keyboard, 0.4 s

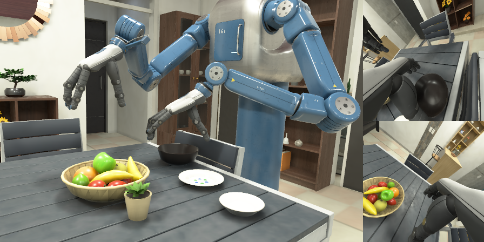R -266 93 895, 0 100 0, -78 0 -62, 136, tips 21 -15 175, 30 148 177, 6 149 178, -18 150 173, -40 147 146. L -1 231 1014, 0 100 0, 100 0 -2, 136, tips 21 38 162, 30 -170 162, 6 -171 162, -18 -172 157, -41 -168 129. Camera 1061, 1 16 99, 100 -4 0

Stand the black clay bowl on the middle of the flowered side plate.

L> d10 r1 w7 e9
